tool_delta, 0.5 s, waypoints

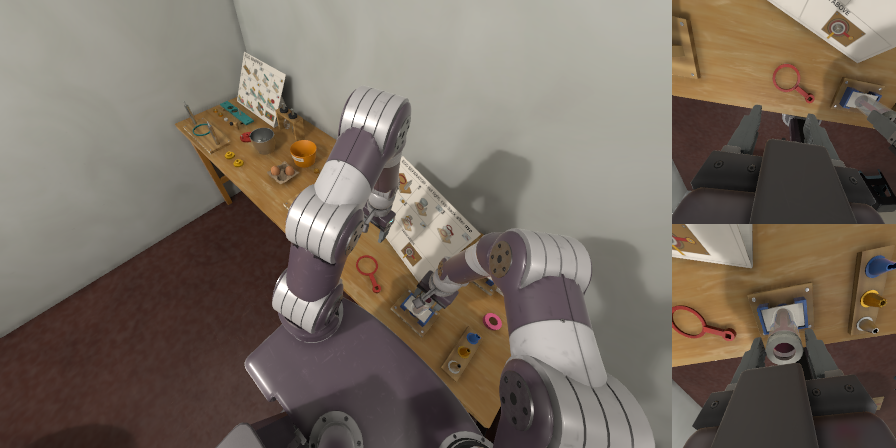R 289 785 243, 0 100 0, 71 0 -71, 58. L 123 683 435, 0 100 0, 70 0 -71, 62. Base. Camera 1734, 0 83 56, 100 0 0

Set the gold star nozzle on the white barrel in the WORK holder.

R500542450500500501498 L500500500501500499500 B500500500
